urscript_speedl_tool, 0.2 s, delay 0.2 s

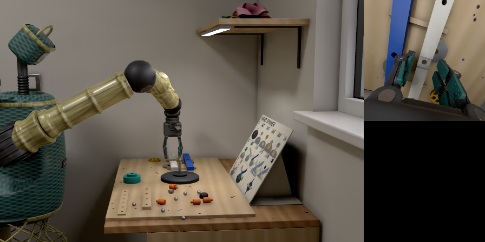R -44 452 2112, 0 100 0, -100 0 -7, 50. Camera 519, 0 14 99, 100 1 0

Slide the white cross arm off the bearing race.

speedl(in_tool([0.001, -0.001, 0.031, 0.00, 0.00, 0.00]), a=5)
rq_move(142)
